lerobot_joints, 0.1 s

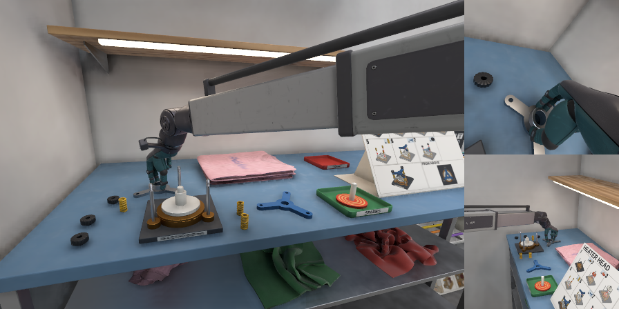R joints -38 80 272 -4 -43 8, 722 526 23, 0 0 -100, 85 53 0, 36, tips 14 20 122, 24 70 123, 6 72 123, -8 28 65, -17 31 57. Torso joints 715. Base. Camera 68 422 291, 95 -18 -26, -18 -98 2
{"j1.pos": -37.6, "j2.pos": 80.0, "j3.pos": 271.7, "j4.pos": -4.5, "j5.pos": -43.2, "j6.pos": 8.1, "grip.pos": 38, "thumb_x.pos": 14.4, "thumb_y.pos": 20.0, "thumb_z.pos": 122.1, "index_x.pos": 24.1, "index_y.pos": 69.9, "index_z.pos": 123.0, "middle_x.pos": 5.8, "middle_y.pos": 71.6, "middle_z.pos": 123.0, "ring_x.pos": -8.5, "ring_y.pos": 28.5, "ring_z.pos": 65.5, "little_x.pos": -17.1, "little_y.pos": 31.1, "little_z.pos": 56.6, "t1.pos": 714.8, "forward.pos": 0.0, "left.pos": 0.0, "turn_left.pos": 0.0}

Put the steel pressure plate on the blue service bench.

{"j1.pos": -37.6, "j2.pos": 80.4, "j3.pos": 271.1, "j4.pos": -4.4, "j5.pos": -43.6, "j6.pos": 8.0, "grip.pos": 40, "thumb_x.pos": 14.4, "thumb_y.pos": 18.7, "thumb_z.pos": 122.1, "index_x.pos": 24.1, "index_y.pos": 71.9, "index_z.pos": 123.0, "middle_x.pos": 5.8, "middle_y.pos": 73.3, "middle_z.pos": 123.0, "ring_x.pos": -8.7, "ring_y.pos": 28.7, "ring_z.pos": 64.9, "little_x.pos": -16.2, "little_y.pos": 30.3, "little_z.pos": 57.5, "t1.pos": 714.9, "forward.pos": 0.1, "left.pos": 0.1, "turn_left.pos": 0.0}
